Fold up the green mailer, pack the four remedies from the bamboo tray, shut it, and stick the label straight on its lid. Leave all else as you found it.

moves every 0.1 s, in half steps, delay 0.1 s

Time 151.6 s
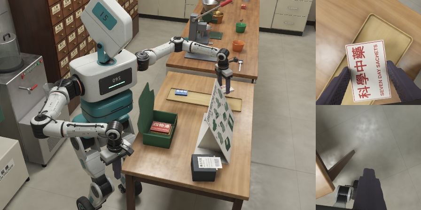C535 R463775504500600500425500434000e388712515 L612780700518598505527500404074e534715731

L413476489498584504500e432498550
L415482475500584503500e441504538
L420488459500586503500
L425496448500586503500
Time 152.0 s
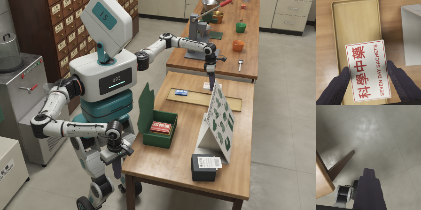C535 R463775504500600500425500434000e388712515 L596775696517598495470501405074e522715739

L428498442500584503500
L430500438500584503500
L431500436498586501500e497508502
L431500439498584501500e502510499
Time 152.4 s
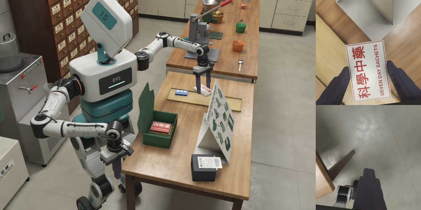C535 R463775504500600500425500434000e388712515 L580775683510599486418501443074e517715742

L432500441500584503500e509506496
L434500444500580503500e517504493
L458500463498552501500
L486500488
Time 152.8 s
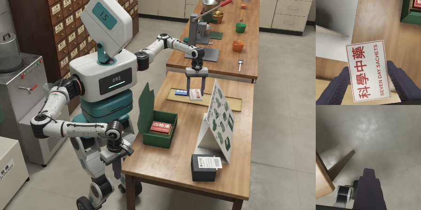C535 R463775504500600500425500434000e388712515 L565775671500599483400500503074e519716741

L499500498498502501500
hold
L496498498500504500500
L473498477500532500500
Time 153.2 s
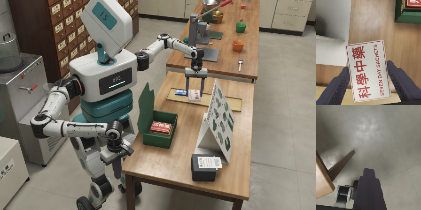C535 R463775504500600500425500434000e388712515 L565775670499598482400500504074e519716741

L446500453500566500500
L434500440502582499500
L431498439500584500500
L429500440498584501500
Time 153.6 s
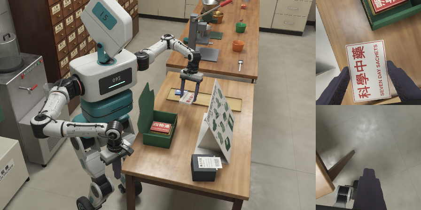C535 R463775504500600500425500434000e388712515 L551775658490599487419500559074e527716736

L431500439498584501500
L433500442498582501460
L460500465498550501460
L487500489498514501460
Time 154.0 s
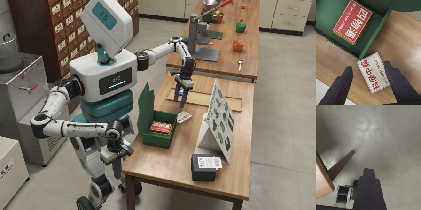C535 R463775504500600500425500434000e388712515 L538775647484599493460500592061e538716727

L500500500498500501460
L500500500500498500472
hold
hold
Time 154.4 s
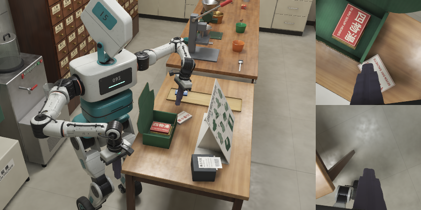C535 R463775504500600500425500434000e388712515 L538775647484599493462500593000e539716726

L510516510500490500540
L520534520500480500540
L523540525500476500540
L525538524500476500540
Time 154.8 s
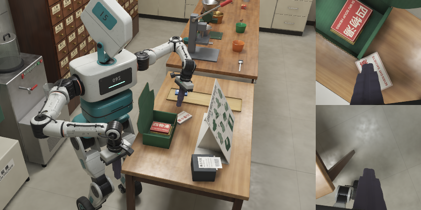C535 R463775504500600500425500434000e388712515 L540780650485598492453500588000e537715728

L525536524500476500540
L525536524500476500540
L524538522500478500540
L523536521502480499540
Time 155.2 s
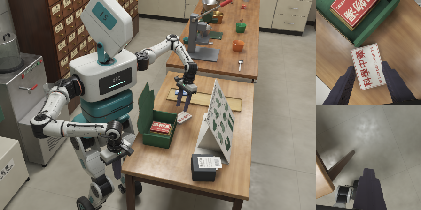C535 R463775504500600500425500434000e388712515 L547789655486598489436500577075e531714733

L512520513500486497500
L504506505
L500500500500500500500
hold
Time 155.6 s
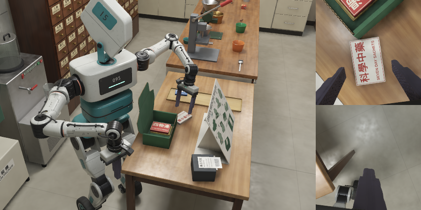C535 R463775504500600500425500434000e388712515 L548792657488599488431500573095e529713734

hold
L492528493500498500494
L485556486
L490560490
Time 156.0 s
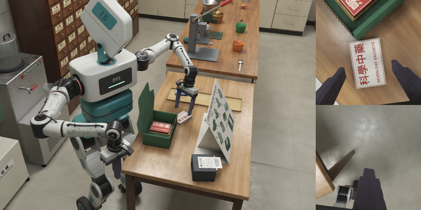C535 R463775504500600500425500434000e388712515 L547798656487598488431500572089e532713733

L498550497
L500534500
L500520500
hold
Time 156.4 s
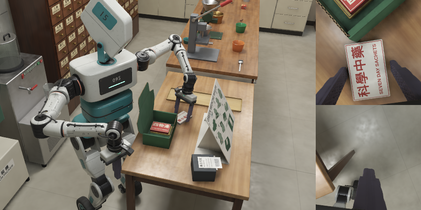C535 R463775504500600500425500434000e388712515 L546806655487598488431500572089e534714731

hold
hold
L500500500500500500460
L500500500500500500460
L500500500500500500460
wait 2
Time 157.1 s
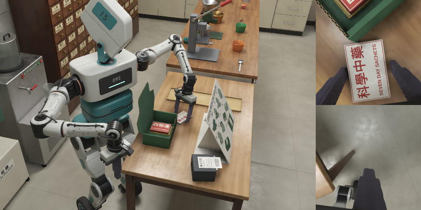C535 R463775504500600500425500434000e388712515 L546807655487598488431500572089e534714731

L500500500500500500490
L500500500500500500490
L500500500500500500490
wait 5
L505486504
L509468509e485504513
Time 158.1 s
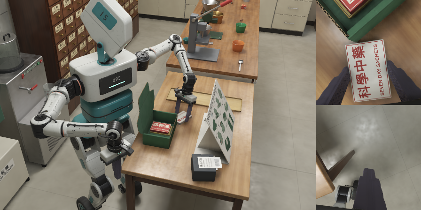C535 R463775504500600500425500434000e388712515 L547805656488598488431500572074e534714731

L509438509
L509410509
L502398503
L491402491501504502500
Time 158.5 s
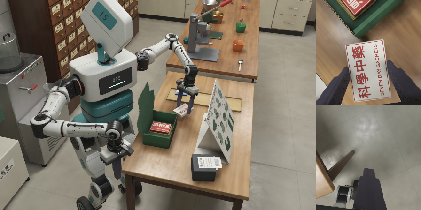C535 R463775504500600500425500434000e388712515 L548787657488599488431501572074e529714735

L469434471501526502500
L446468450501550502500
L436484443500560500500
L435486441498562501500
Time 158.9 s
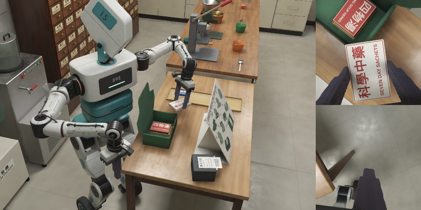C535 R463775504500600500425500434000e388712515 L540778650485599492452500587074e535714730

L435490441498560501500
L435494441498560501500
L434500444501560502500
L437506444500556500500e555504393
